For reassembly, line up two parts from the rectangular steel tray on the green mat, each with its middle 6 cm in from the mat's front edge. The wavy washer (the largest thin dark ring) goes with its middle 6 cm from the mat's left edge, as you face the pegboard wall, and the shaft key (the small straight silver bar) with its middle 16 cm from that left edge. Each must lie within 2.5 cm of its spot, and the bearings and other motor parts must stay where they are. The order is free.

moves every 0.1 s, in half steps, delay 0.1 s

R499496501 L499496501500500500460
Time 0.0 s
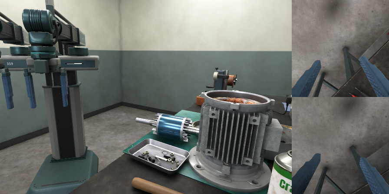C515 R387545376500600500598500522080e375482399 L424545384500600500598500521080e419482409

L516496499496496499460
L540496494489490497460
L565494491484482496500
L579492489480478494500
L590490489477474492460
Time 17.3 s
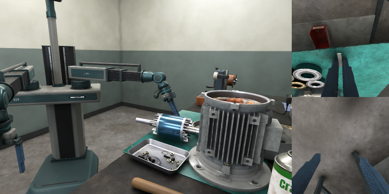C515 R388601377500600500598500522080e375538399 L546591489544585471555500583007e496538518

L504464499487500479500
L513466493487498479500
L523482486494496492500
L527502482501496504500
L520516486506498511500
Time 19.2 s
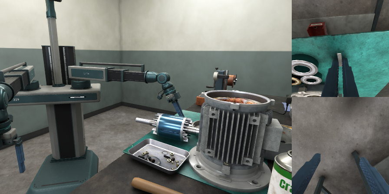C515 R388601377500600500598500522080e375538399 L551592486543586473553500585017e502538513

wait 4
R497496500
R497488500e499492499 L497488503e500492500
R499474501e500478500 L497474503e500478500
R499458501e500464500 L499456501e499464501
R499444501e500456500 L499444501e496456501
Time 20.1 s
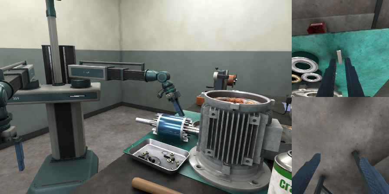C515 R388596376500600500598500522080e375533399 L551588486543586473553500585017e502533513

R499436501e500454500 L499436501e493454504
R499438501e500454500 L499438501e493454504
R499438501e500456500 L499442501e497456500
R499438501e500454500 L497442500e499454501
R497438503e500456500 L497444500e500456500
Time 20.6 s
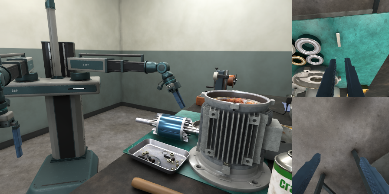C515 R388584376500600500598500522080e376521399 L552574486544585472553500585017e501521513

R496440501e500456500 L499444501e500456500
R497446500e499456499 L497450503e504456499
R499460501e501464499 L497464503e506464497
hold
R499496501
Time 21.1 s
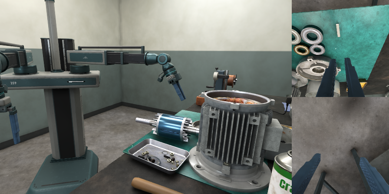C515 R388574377500600500598500522080e375511399 L551565486543586473553500585017e502511513

hold
hold
hold
L493486473496500493493
L489476443490500484500
L481470419489500483500
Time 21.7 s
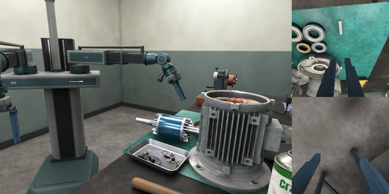C515 R388574376500600500598500522080e375511399 L551564480547583471553500585010e499511509

L479472408490498484500
L474478401493498487500
L472484398496500493500
L469490401497500497500
L466492401
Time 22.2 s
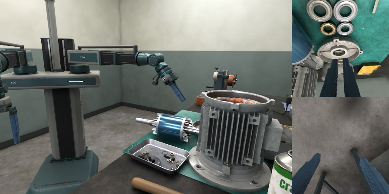C515 R388574376500600500598500522080e375511399 L545560454555577467552500586009e490511490

L462494405499498499500
L459494405
L457494407
L456494408
L452494410499500499500
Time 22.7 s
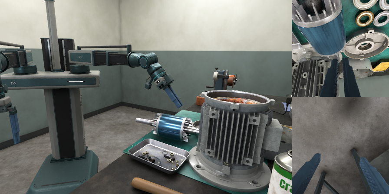C515 R388574376500600500598500522080e375511399 L535559429556576467551500586009e483511467

L448492408
L446492412499500499500
L445490411497498497500
L442490414
L439490417497500497500
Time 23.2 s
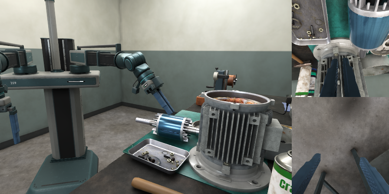C515 R388574376500600500598500522080e375511399 L521558405558575467550500587009e471511446

L442490425497500497500
L448490434497500497500
L456490448
L467492462499500499500
L480494480
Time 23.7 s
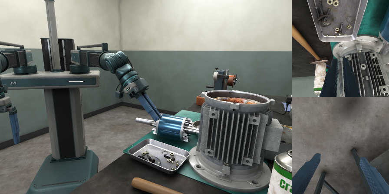C515 R388574376500600500598500522080e375511399 L509557388559573466550500587009e460511432

hold
L499494501
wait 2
R499504501e500508497 L499502501e500508497
R499518501e500522497 L499516501e500522497
R499534501e501536499 L499534501e501536496
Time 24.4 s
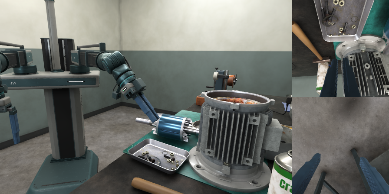C515 R388575377500600500598500522080e375513399 L508558387559573466550500587009e459513431

R499548501e501544499 L499548501e503544494
R499558501e501546499 L499556501e507546493
R499556501e501546499 L499554501e506546494
R499554501e501544499 L499548501499500496500e501544496
R499554501e501544499 L499546501e500544497
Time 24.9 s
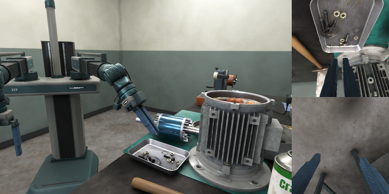C515 R388587376500600500598500522080e375525399 L508571387558574467550500587009e460525430

R499554501e501544499 L499546501e500544497
R499552501e501544499 L499546501e501544499
R499548501e501544499 L499542501e499544499
R499538501e500542497 L499532501e494542503
R499520501e500524497 L499516501e496524501
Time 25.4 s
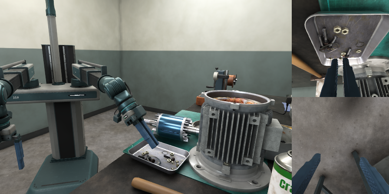C515 R388600376500600500598500522080e375538399 L508583387559573466550500587009e459538430

hold
hold
hold
hold
L504506499503500506500
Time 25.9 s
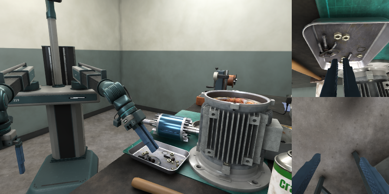C515 R387602377500600500598500522080e375539399 L508585387560573466550500587009e459539431

L510514496506500511500
L510518496509500514500
L504518499509500514500
L501514501507500513500
L500510503506500511500
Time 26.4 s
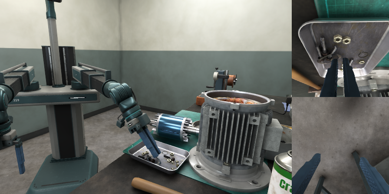C515 R387602377500600500598500522080e375539399 L510590386551581471550500587009e466539426

L499506501503498508500
L499504501503500506500
L499500501503500503500
hold
hold
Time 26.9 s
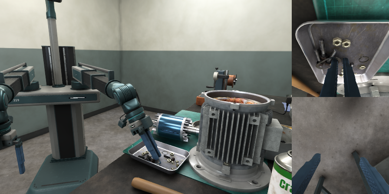C515 R387602377500600500598500522080e375539399 L510592387547584473549500587009e468539425

L497496500500500500497
hold
hold
hold
hold
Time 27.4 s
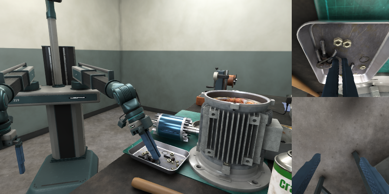C515 R387602377500600500598500522080e375539399 L510592386547584473549500587005e468539425

hold
hold
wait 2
R500492500 L499492501
R500482500e501486499 L499482501e503486500
R499468501e501472499 L499466501e503472500
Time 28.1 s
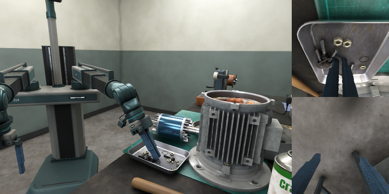C515 R388601376500600500598500522080e375537399 L510591386547584473549500587005e468537425

R497452503e500460500 L500452503e499460501
R499442501e500456500 L499440501e497456503
R499436501e500454497 L499434501e493454504
R499436501e501454499 L499438501e494454503
R499438501e501454499 L499442501e500454500
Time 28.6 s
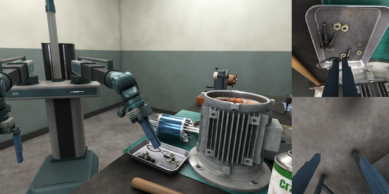C515 R388589376500600500598500522080e375526399 L510578386549583473549500587005e467526425

R499438501e501456499 L499442501e500456500
R499440501e501456499 L499444501e500456500
R499438501e501456499 L499442501e500456500
R499438501e501454499 L499442501e501454499
R499446501e501454499 L499450501e506454497
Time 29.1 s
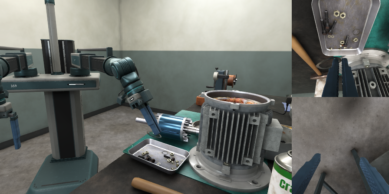C515 R388576376500600500598500522080e375513399 L510566386549583473549500587005e467513425

R499460501e501464499 L499464501e508464494
hold
hold
R499498501 L501496504
L520488525496500496500
